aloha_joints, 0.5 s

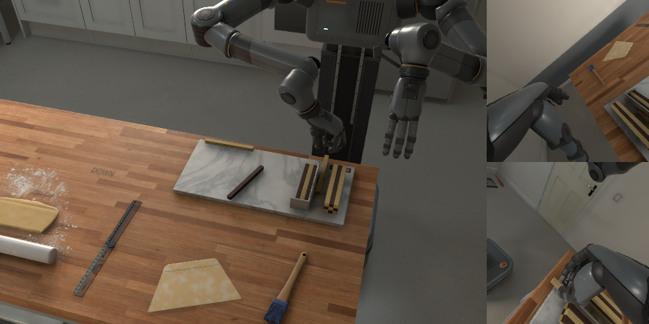R joints 64 54 -65 113 97 -60 -33, 482 -10 995, 1 -6 -100, -15 99 -6, 19, tips 17 29 123, 25 65 125, 6 64 124, -13 41 66. L joints 52 49 -31 115 47 -98 53, 605 156 1171, 0 0 -100, -100 0 0, 96, tips 17 13 122, 29 -106 123, 6 -107 125, -18 -107 121. Torso joints 718. Base. Camera 1592 79 1979, -69 -20 -69, -27 96 -2
[0.908, 0.863, -0.541, 2.011, 0.817, -1.710, 0.931, 1.00, 0.017, 0.013, 0.122, 0.029, -0.106, 0.123, 0.006, -0.107, 0.125, -0.018, -0.107, 0.121, 1.116, 0.934, -1.138, 1.974, 1.693, -1.050, -0.569, 0.20, 0.017, 0.029, 0.123, 0.025, 0.065, 0.125, 0.006, 0.064, 0.124, -0.013, 0.041, 0.066, 0.718, 0.000, 0.000, 0.000]

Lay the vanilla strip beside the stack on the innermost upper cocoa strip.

[0.908, 0.863, -0.541, 2.012, 0.817, -1.710, 0.932, 1.00, 0.017, 0.013, 0.122, 0.029, -0.106, 0.123, 0.006, -0.107, 0.125, -0.018, -0.107, 0.121, 1.103, 0.961, -1.166, 2.060, 1.552, -0.971, -0.323, 0.20, 0.017, 0.029, 0.123, 0.026, 0.065, 0.125, 0.006, 0.064, 0.124, -0.013, 0.040, 0.066, 0.718, 0.000, 0.000, -0.001]
